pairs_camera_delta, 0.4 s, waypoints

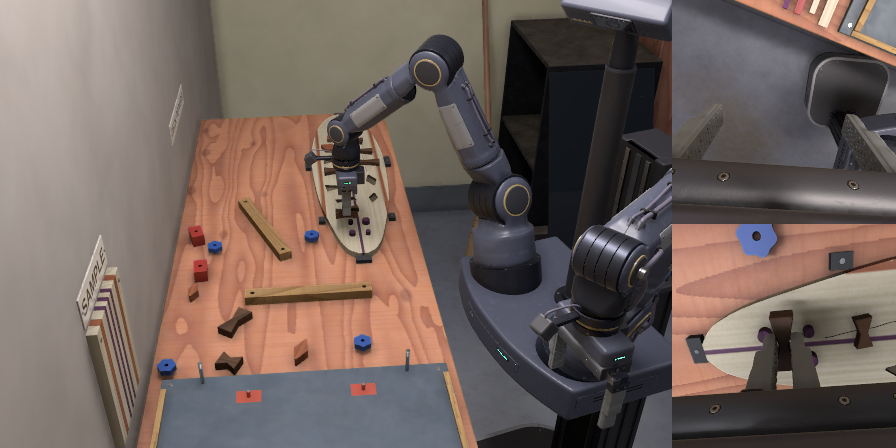R 26 -38 1893, 2 84 54, -6 -54 84, 11. L 342 229 1050, 2 84 55, -32 -51 80, 110. Base. Camera 1080, -2 -84 -54

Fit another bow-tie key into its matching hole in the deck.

R: position x=-2 y=-53 z=+89 rotation rx=+0.2 ry=-7.7 rz=-4.7 grip=-11 | L: position x=+0 y=+0 z=+0 rotation rx=-0.1 ry=+0.0 rz=+0.0 | base forward=+0 left=+0 turn_left=+0.0
